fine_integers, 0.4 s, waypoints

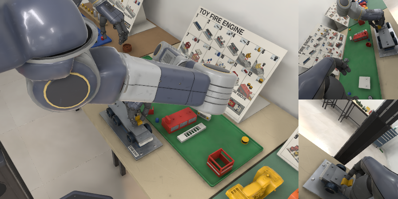R 331 -44 78, -4 -2 -100, -100 0 4, 5, tips 15 33 123, 16 61 124, 7 45 62, -10 42 56, -22 42 51. L 438 291 192, -1 0 -100, -47 88 0, 62, tips 15 -8 124, 24 -85 125, 6 -85 125, -10 -40 66, -22 -39 59. Base. Camera -5 -564 748, 43 59 -68, 81 -58 1
33147,-4369,7803,21952,-21961,-217,502,1546,3306,12315,1559,6082,12441,680,4535,6241,-997,4210,5638,-2161,4155,5142,43827,29126,19221,7588,-30412,7,6156,1497,-837,12448,2382,-8492,12510,631,-8492,12519,-1010,-4024,6622,-2174,-3946,5940,0,0,0

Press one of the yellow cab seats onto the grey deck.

33144,-4364,7045,21986,-21995,-155,0,1612,4582,11891,1756,4866,11985,674,4465,6326,-1046,4162,5689,-2096,4076,5199,43843,29088,19268,7588,-30412,4,6164,1463,-828,12424,2411,-8514,12590,629,-8521,12498,-1010,-3998,6561,-2114,-3958,5891,1,-1,0
